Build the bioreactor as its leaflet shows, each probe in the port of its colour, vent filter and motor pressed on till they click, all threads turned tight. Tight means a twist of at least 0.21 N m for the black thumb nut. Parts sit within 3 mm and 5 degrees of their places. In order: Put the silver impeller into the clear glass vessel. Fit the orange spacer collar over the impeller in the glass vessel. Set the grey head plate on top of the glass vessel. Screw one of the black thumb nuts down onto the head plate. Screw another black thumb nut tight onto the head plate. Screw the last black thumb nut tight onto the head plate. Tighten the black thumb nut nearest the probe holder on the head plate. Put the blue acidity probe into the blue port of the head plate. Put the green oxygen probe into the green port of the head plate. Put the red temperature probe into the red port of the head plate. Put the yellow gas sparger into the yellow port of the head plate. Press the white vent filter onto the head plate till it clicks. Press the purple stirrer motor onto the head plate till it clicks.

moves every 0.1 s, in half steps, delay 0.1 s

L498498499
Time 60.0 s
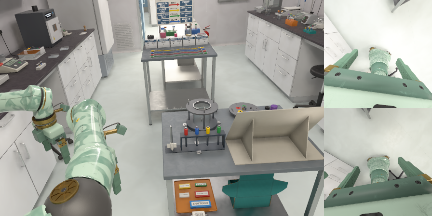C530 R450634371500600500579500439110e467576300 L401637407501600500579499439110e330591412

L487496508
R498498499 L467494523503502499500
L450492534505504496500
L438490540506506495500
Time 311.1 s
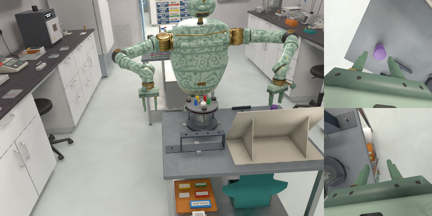C530 R471677544501598480400500496050e426616611 L653688563499600500407499462058e687607622

L496504496
L496506496
L496508496
L498508498500500498500
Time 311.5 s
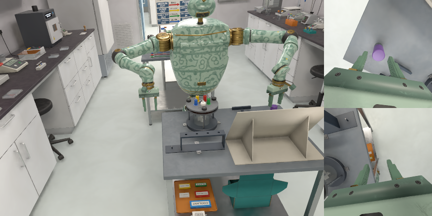C530 R471677544501598480400500496050e426616611 L652689563499600500407499463058e686607621

L500508500e496496492
L500510500
L500508500
L500510502
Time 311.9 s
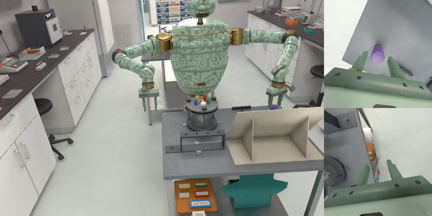C530 R471677544501598480400500496050e426616611 L652691562500600500407500463058e686607619

L500510502
L500508500
L500508500
L500510502
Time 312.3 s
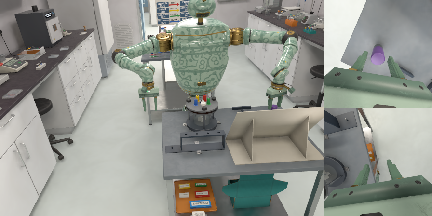C530 R471677544501598480400500496050e426616611 L652693562500600500407500463058e685608618

L500510502
L500508500
L500508500
L500510502
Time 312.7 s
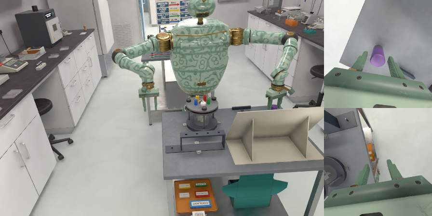C530 R471677544501598480400500496050e426616611 L652695562500600500407500462058e685608618

L500510502
L500510500
L500508500
hold
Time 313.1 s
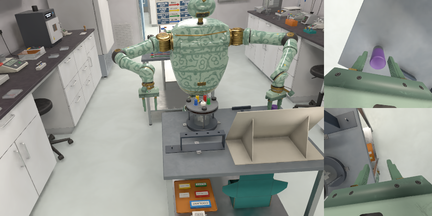C530 R471677544501598480400500496050e426616611 L652698562500600500407500462058e685609617

hold
L498500502500500500460
L500500500500500500460
L500500500500500500460
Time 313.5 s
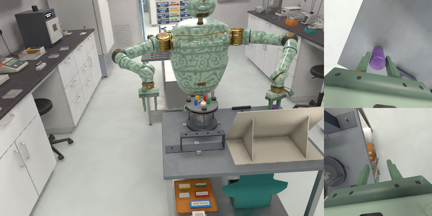C530 R471677544501598480400500496050e426616611 L652698562500600500407500462037e685610617

L500500500500500500490
L500500502500500500490
L500500502500500500490
hold
hold
hold
L500500500500500500500
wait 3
L498472500500504500500
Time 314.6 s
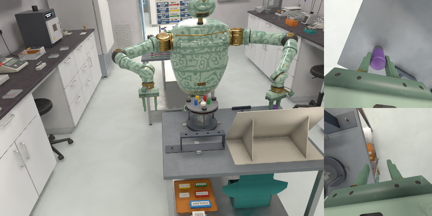C530 R471677544501598480400500496050e426616611 L652698562500600500407500462037e685610617

L494442500500512500500
L482418499500522500500
L466406499500532500500
L442410494500540500500
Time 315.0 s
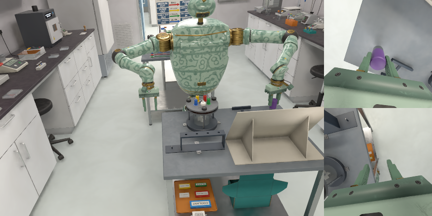C530 R472677544501598480400500496050e426616611 L649685562500600500403500474037e686606619

L420424493500544500500e476462461
L404442492502548500500
L398456492500550500500
L394462492500552500500
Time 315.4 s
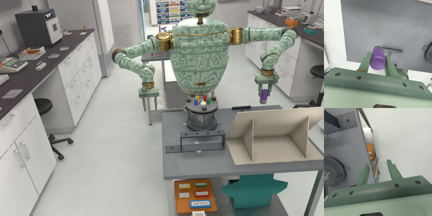C530 R471677544501598480400500496050e426616611 L632670561500600500400500509037e681599612

L394464492500554502500
L392466494500556502500
L392466494500556500500
L394466494500556500500
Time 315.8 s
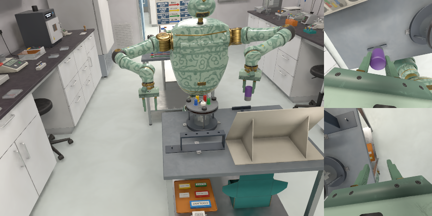C530 R471677544501598480400500496050e426616611 L608663559501600500413501550037e670594598

L394466494500556502500
L394466494500556502500
L394466494500554502500
L394466494500552500500
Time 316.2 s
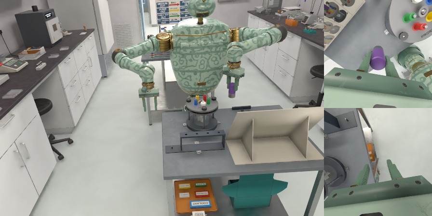C530 R471677544501598480400500496050e426616611 L585655557500600500442500582037e653591586

L394466494500550500500
L394466494500548502500
L396468494498544502500
L402480494498538500500
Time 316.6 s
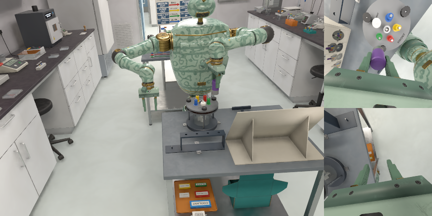C530 R471677544501598480400500496050e426616611 L561648556500600501477499597037e632589579

L412498496498534500500
L442522498500524502500
L478538497500514502500
L500538498
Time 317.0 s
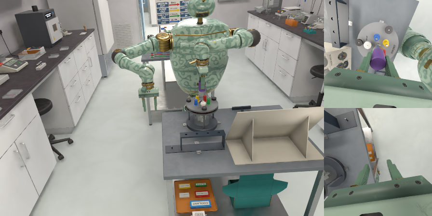C530 R471677544501598480400500496050e426616611 L545650555500600501500499600037e614592576

L504530500
L502516502
hold
hold
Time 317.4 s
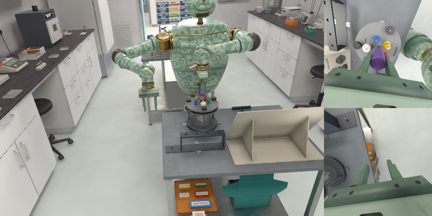C530 R471677544501598480400500496050e426616611 L545656555500600500501500600037e614597575

hold
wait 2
L500500500502500500500
L500504498506500500500
L502506496508500500500
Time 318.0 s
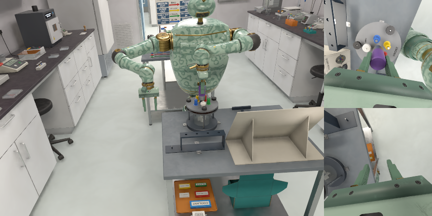C530 R471677544501598480400500496050e426616611 L545656554500600501501499600037e614597575

L502506496510500502500
L500504496510500500500
L500504494510500498500
L500504494510500498500
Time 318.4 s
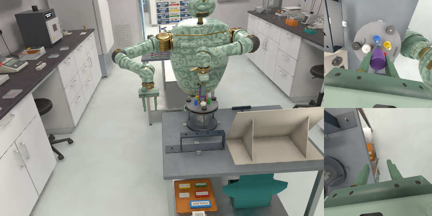C530 R471677544501598480400500496050e426616611 L546658553499600508501492600037e613599575

L500506498508500500500
L502506500
L502504502
L502502504
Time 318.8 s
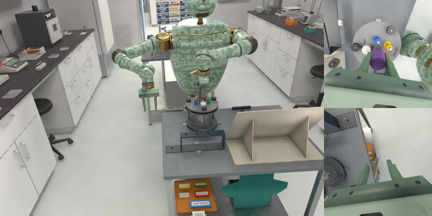C530 R471677544501598480400500496050e426616611 L545659552499599514501486599037e611601575

L502502506
hold
L500504506498500500500
L500500506496500500500
